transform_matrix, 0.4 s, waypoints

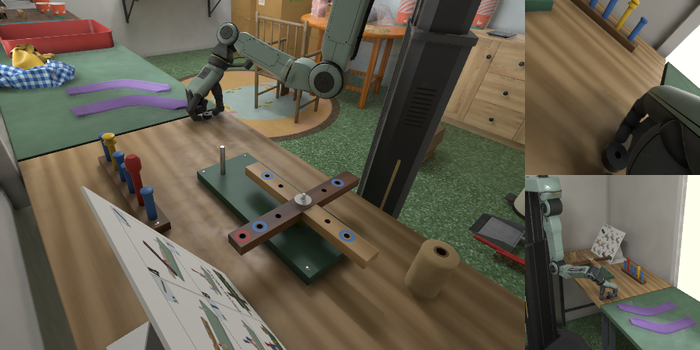R 474 52 0, -1 0 -100, 44 90 -1, 26, tips 22 25 129, 22 87 131, 8 53 90, -13 48 79. Base. Camera 23 869 448, 23 -77 -59, -94 -32 5
matrix: -0.898 0.440 -0.006 0.474 0.440 0.898 -0.004 0.052 0.004 -0.007 -1.000 0.000; gripper: 0.026; thumb: 0.022 0.025 0.129; index: 0.022 0.087 0.131; middle: 0.008 0.053 0.090; ring: -0.013 0.048 0.079
base: 0.000 0.000 0.000

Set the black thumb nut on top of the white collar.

gripper: 0.016; thumb: 0.022 0.030 0.129; index: 0.023 0.079 0.131; middle: 0.008 0.052 0.089
